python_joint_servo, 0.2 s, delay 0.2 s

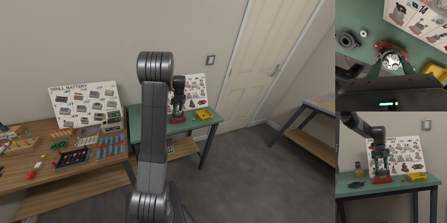R joints 22 36 72 0 72 -56, 536 -263 942, 0 0 -100, 55 -83 0, 56. Torso joints 370. Base. Camera -84 -23 1427, 78 -21 -59, -26 -97 0
arm.servo_j([0.385, 0.629, 1.263, -0.001, 1.248, -0.970])
arm.gripper.move(0.056)
torso.move(0.370)
base.move(0.000, 0.000, 0.000)

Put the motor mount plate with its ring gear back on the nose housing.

arm.servo_j([0.384, 0.605, 1.227, -0.001, 1.309, -0.969])
